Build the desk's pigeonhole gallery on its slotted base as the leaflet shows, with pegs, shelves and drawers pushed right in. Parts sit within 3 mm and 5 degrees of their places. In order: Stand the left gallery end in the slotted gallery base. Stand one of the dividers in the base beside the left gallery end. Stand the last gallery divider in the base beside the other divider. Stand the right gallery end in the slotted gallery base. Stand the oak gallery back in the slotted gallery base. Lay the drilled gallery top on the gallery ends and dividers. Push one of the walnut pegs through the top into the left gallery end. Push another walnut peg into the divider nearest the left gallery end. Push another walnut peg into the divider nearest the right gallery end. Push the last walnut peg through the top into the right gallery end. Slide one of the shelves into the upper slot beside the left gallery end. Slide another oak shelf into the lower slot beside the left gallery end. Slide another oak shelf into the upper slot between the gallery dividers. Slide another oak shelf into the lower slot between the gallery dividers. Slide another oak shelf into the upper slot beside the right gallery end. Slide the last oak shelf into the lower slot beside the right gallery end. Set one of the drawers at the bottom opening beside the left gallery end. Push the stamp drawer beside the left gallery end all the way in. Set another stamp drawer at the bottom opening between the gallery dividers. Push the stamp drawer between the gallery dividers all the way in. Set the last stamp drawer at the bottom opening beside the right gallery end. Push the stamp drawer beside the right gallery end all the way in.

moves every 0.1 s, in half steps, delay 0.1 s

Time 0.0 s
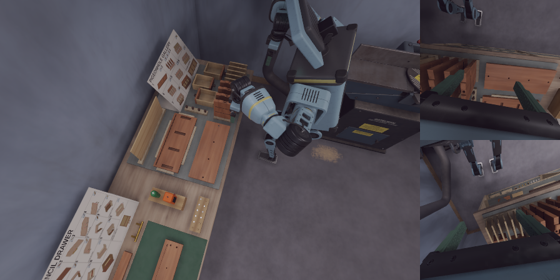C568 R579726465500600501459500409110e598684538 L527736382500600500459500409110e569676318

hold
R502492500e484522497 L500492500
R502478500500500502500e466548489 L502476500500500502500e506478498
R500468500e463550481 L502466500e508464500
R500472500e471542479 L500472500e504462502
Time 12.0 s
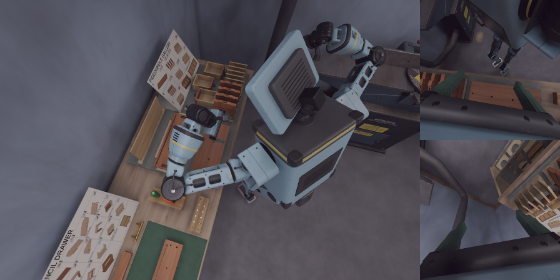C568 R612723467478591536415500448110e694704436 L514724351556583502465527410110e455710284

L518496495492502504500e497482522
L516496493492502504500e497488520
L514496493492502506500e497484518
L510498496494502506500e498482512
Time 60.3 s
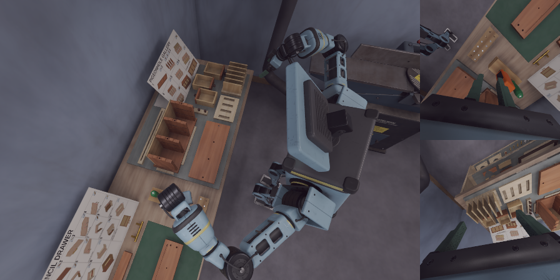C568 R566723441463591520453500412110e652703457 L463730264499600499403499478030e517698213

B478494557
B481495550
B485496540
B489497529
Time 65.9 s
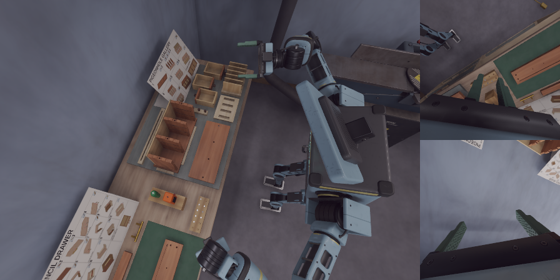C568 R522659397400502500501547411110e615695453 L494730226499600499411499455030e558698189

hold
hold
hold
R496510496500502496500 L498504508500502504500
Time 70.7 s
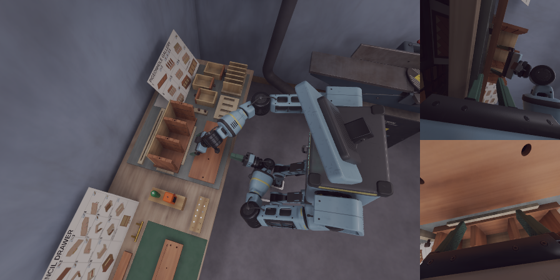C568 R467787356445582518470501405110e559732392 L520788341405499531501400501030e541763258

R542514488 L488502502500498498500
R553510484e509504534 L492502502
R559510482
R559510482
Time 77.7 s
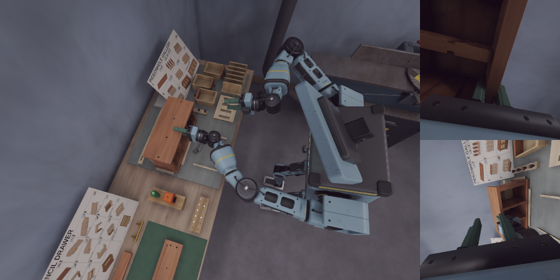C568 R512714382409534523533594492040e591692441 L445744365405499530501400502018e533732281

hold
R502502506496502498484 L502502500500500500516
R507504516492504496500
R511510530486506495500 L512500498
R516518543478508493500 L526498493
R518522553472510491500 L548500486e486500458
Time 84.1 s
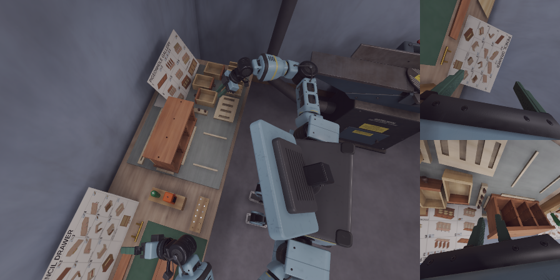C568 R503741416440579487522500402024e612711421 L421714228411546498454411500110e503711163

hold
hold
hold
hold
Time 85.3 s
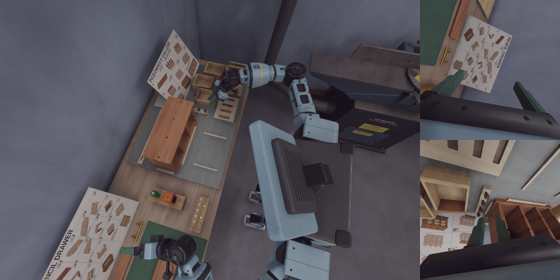C568 R489763416440579486522500403024e601713422 L421714228411546498454411500110e502711163

R480556497
R490536498e484502499
R496520500
R496508500
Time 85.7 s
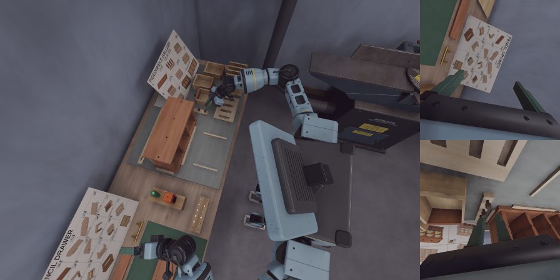C568 R485774416440579487522500402024e594716421 L421714228411546498454411500110e502711163

R498504500
hold
hold
R498510498
R492520496
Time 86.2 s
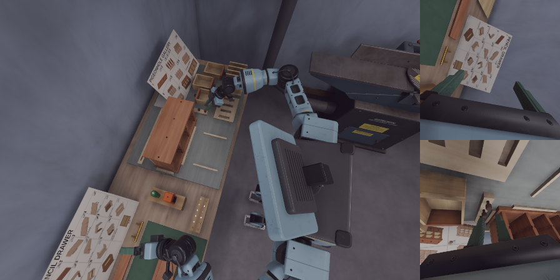C568 R485775416440579487522500402024e593716421 L421714228411546498454411500110e502711163

R488530496
R486532497
R488528496
R492522498502498500500
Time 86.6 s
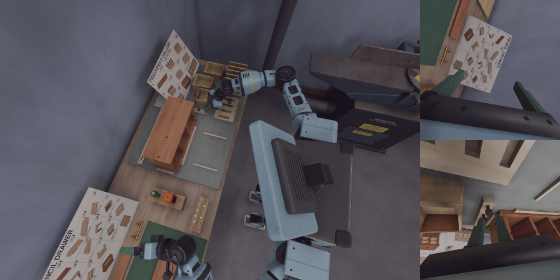C568 R482781415440579487522500402024e590718421 L421714228411546498454411500110e502711163

R496512500
R498504500500500500500
hold
R500500500500500500476
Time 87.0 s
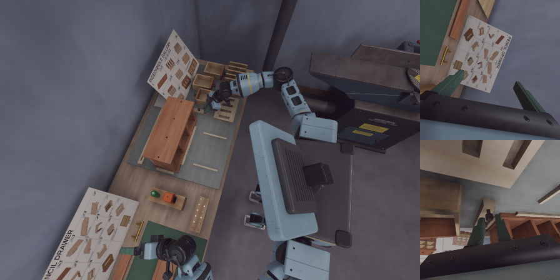C568 R481784415440579487523501403024e588719421 L421714228411546498454411500110e502711163

hold
hold
hold
R500498500
R500488500
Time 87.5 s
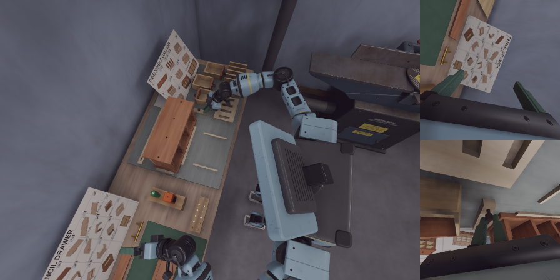C568 R481784415440579487523501403014e588719421 L421714228411546498454411500110e502711163

R500474500
R500458500
R498442500
R492424502
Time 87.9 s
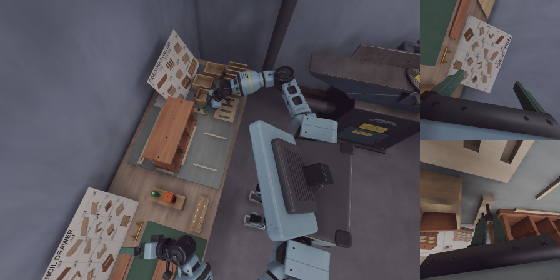C568 R481778415440579487523501403014e589718421 L421714228411546498454411500110e502711163

R486410507e494468500
R484400507
R484396507
R482396507
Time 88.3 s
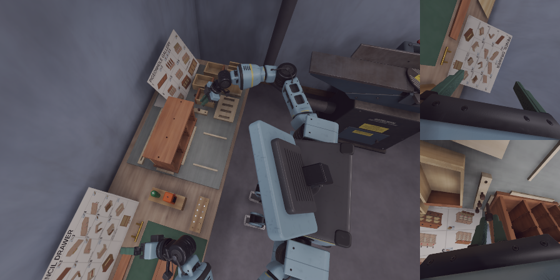C568 R479759416440579487522501403014e589712421 L421715228411546498454411500110e502711163

R482396507
R480398501
R473404487e465462487
R464430457e455460484
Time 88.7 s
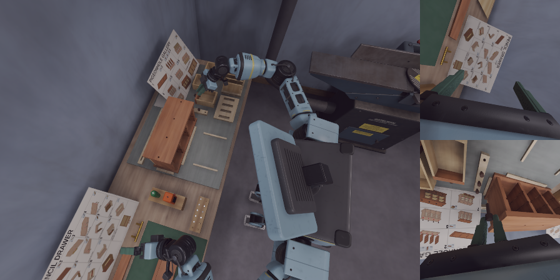C568 R475736417440579487522501403014e584706420 L421714228411546498454411500110e502711163

R455458428
R451486412
R448498408
R450502406
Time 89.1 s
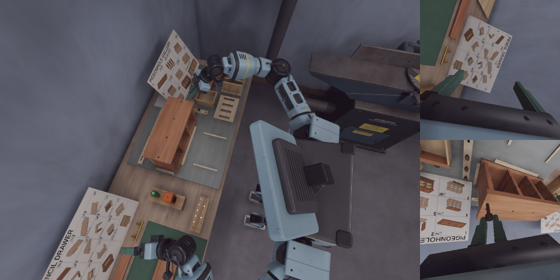C568 R466725403440579487522501403014e573699416 L421715228411546498454411500110e503711163

R452502406e443484470
R452502406e445480466
R450500406e438486460
R450500406e436486454
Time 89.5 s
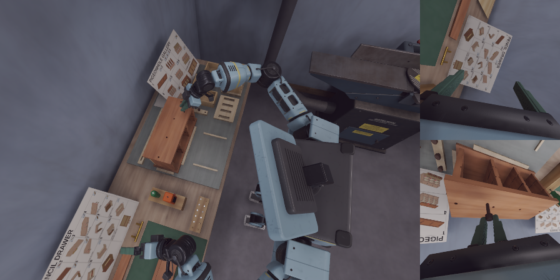C568 R454726382440579487522501403014e561696409 L421715228411546498454411500110e502711163

R450504406e438488450
R450502406500500500500e438488444
R452504406e438490438
R452500404e441492434
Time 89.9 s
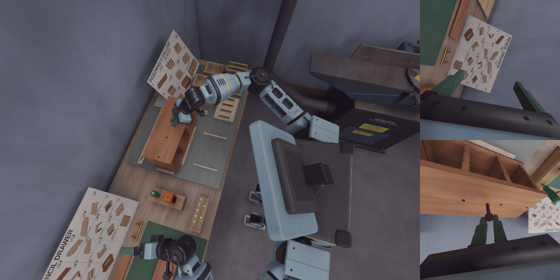C568 R443726362440579487522501403014e547693398 L421714228411546498454411500110e502711163

R452500404e443494428
R450504406e445498422
R451502410e449500418
R459506419e457504424
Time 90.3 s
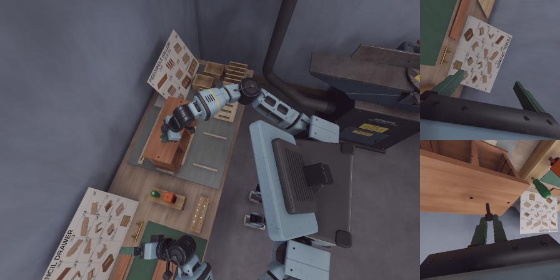C568 R432727340440579487522501403014e534692382 L421714228411546498454411500110e502711163

R467506433e468506435
R480518459e481510461
R491524484
R498516498
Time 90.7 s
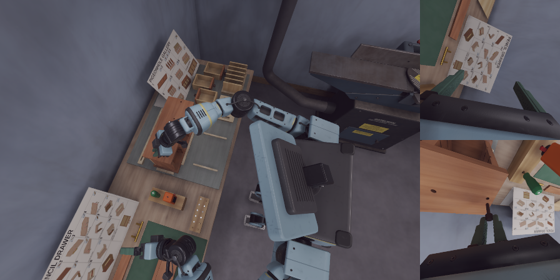C568 R425729326440579487522501403014e526694368 L421714228411546498454411500110e502711163

R500510502
hold
R500502500
hold
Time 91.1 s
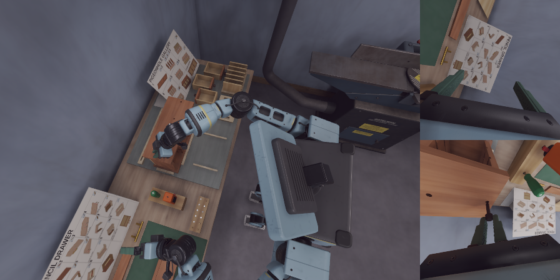C568 R425732326440579487522501403014e526695368 L421714228411546498454411500110e502711163

hold
R500506500
R500510500500500502500
R500516500
R500518500
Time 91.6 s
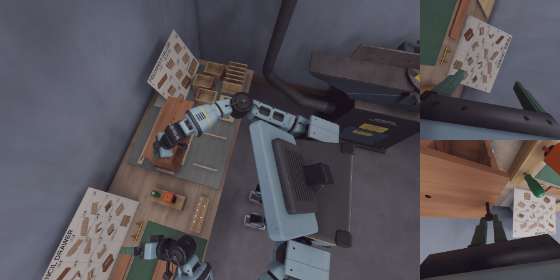C568 R425733326440579487522501403014e526695368 L421714228411546498454411500110e502711163

R500524500
R500528500
R500528500500502500500
R500520500
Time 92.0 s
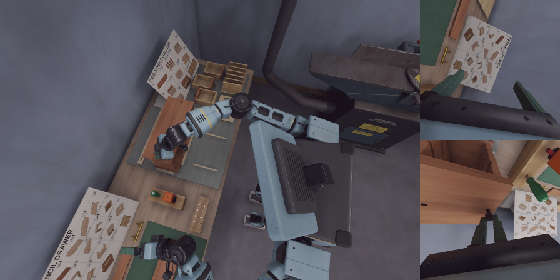C568 R425738325439578487522501403014e526698369 L421714228411546498454411500110e502711163

R500510500
hold
hold
hold
R500504500500500498510
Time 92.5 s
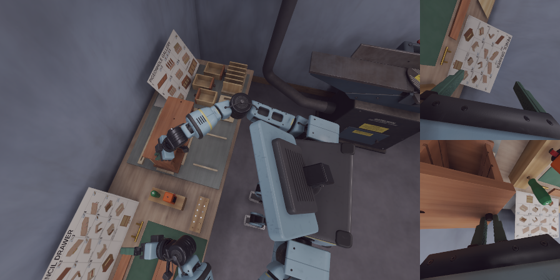C568 R425740325439578487522501402014e526699369 L421714228411546498454411500110e502711163

hold
hold
hold
R502494500
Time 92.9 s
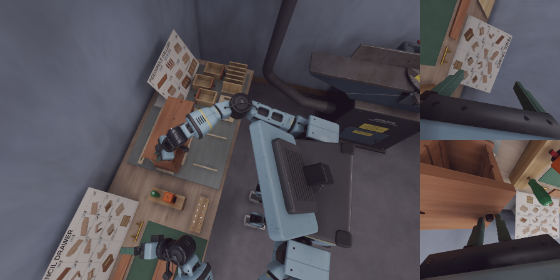C568 R425741326439579487522501402024e526699369 L421714228411546498454411500110e502711163

R504484498
R510470508
R521460525e519472529
R534464549e530472551
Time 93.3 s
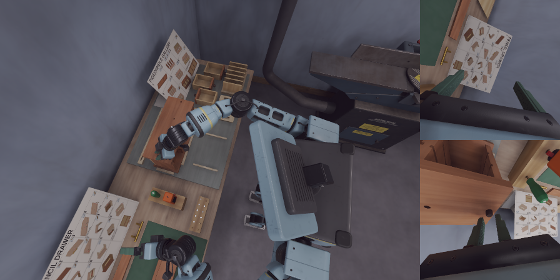C568 R426736327439579487522501402024e527698370 L421714228411546498454411500110e502711163

R543482574e543486572
R547496590e551498582
R550502594e555504580
R552502592e561506576
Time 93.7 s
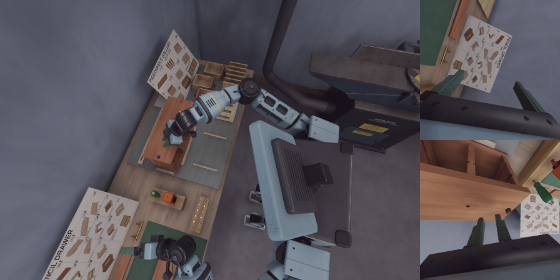C568 R436733343439578488522501402024e536694385 L421714228411546498454411500110e502711163

R549498590e563504568
R549500590
R550502592
R550500594
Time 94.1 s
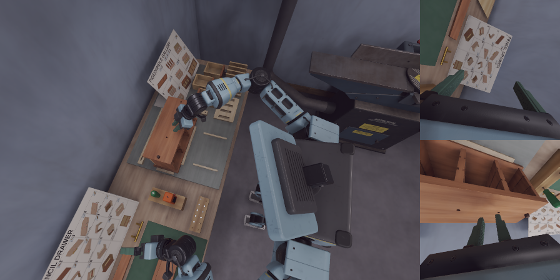C568 R447733364439579487522501402024e549695400 L421714228411546498454411500110e502711163

R550500592e568512547
R551500590e568510541
R549500590e565510536
R550498592e565512532
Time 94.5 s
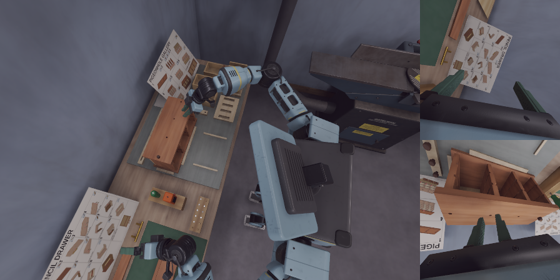C568 R459732384439579487522501402024e564698411 L421714228411546498454411500110e502711163

R550502594e561518528
R550500592e555512522
R550500592498500500500
R545516584
